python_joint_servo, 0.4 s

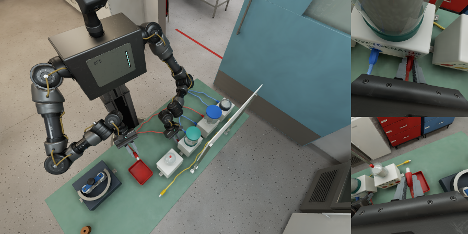R joints 41 31 -74 137 8 -108 -109, 464 -145 243, 72 -4 -69, -6 -100 0, 16. L joints 28 24 -59 104 -37 -82 -76, 498 135 48, 56 7 -83, 11 -99 -1, 16. Torso joints 907. Base. Camera 767 -182 1077, -35 36 -87, 64 77 6
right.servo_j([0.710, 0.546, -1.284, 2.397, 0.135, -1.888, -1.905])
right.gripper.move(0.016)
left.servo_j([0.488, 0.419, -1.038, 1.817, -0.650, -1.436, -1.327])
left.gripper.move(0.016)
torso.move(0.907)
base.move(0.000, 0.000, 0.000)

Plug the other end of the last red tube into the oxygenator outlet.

right.servo_j([0.703, 0.508, -1.285, 2.381, 0.153, -1.869, -1.969])
right.gripper.move(0.000)
left.servo_j([0.490, 0.421, -1.039, 1.816, -0.643, -1.430, -1.319])
left.gripper.move(0.031)
base.move(0.000, 0.000, 0.001)
